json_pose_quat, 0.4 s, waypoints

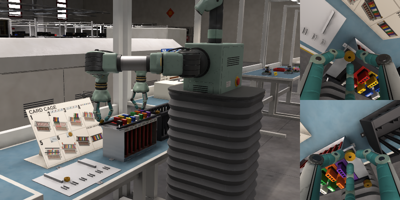R 528 -138 210, 0 0 -100, -85 -52 1, 29, tips 0 -22 146, 20 11 146, -19 12 147. L 532 196 209, 0 0 -100, 92 -39 0, 29, tips 0 23 147, 19 -11 146, -20 -11 147. Base. Camera -562 1376 627, 55 -81 -20, -83 -56 2
{"right": {"position": [0.528, -0.138, 0.210], "rotation": [0.003, 0.872, -0.489, -0.001], "gripper": 0.029, "thumb": [0.000, -0.022, 0.146], "index": [0.020, 0.011, 0.146], "middle": [-0.019, 0.012, 0.147]}, "left": {"position": [0.532, 0.196, 0.209], "rotation": [0.000, 0.834, 0.552, 0.001], "gripper": 0.029, "thumb": [0.000, 0.023, 0.147], "index": [0.019, -0.011, 0.146], "middle": [-0.020, -0.011, 0.147]}, "base": [0.000, 0.000, 0.000]}

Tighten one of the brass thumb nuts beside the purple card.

{"right": {"position": [0.528, -0.138, 0.211], "rotation": [0.002, 1.000, 0.005, -0.002], "index": [0.019, 0.011, 0.147]}, "left": {"rotation": [0.001, 0.460, 0.888, 0.001], "gripper": 0.030}}
